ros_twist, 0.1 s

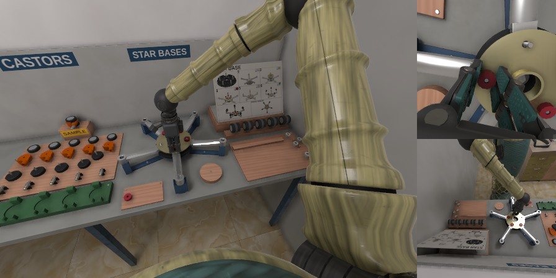R 695 -117 91, 0 0 -100, 97 -24 0, 26. Base. Head -24 42. Camera 127 -35 625, 68 -30 -66, -40 -91 0

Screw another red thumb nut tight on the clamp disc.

twist: {linear: {x: 0.000, y: 0.000, z: 0.000}, angular: {x: 0.00, y: 0.00, z: 0.00}}
gripper: {position: 0.017}
cmd_vel: {linear: {x: 0.000, y: 0.000}, angular: {z: 0.00}}
head: {pan: 0.00, tilt: 0.00}
